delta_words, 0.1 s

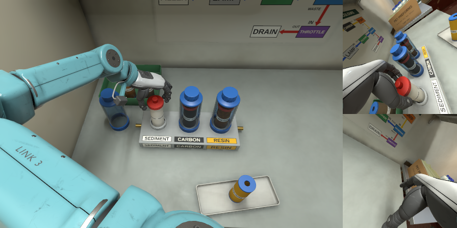R 513 412 138, 0 100 0, 53 0 85, 96, tips 15 -12 123, 21 106 124, 4 106 125. L -64 504 402, 0 100 0, -88 0 -47, 59, tips 15 -10 124, 22 -85 125, 4 -85 125. Base. Camera 671, -2 82 58, 100 2 0

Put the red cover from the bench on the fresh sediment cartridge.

R right 0 L up 1 open 3t500502500i500499500m500499500 B500500500
